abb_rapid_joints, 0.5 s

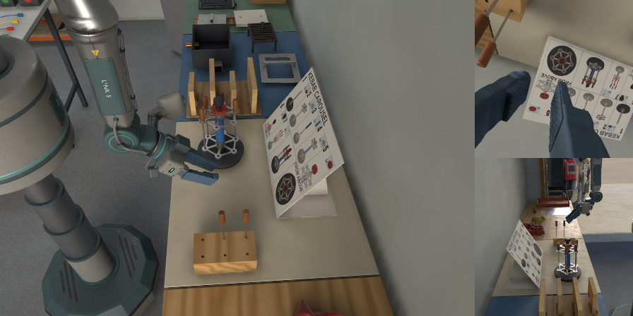R joints 49 62 121 -31 -51 -1, 475 -354 249, 72 -21 -66, 29 96 2, 28. Torso joints 531. Base. Camera 281 -894 944, 29 59 -75, 90 -44 1
MoveAbsJ [48.7,62.1,120.6,-31.3,-51.0,-0.5], vmax, fine, tool0;
g_MoveTo 28.4;
Set_torso [530.6];
Set_base [0.0,0.0,0.0];

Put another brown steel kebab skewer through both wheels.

MoveAbsJ [60.7,63.3,116.9,-40.4,-51.4,1.1], vmax, fine, tool0;
Set_base [-0.1,0.2,0.0];
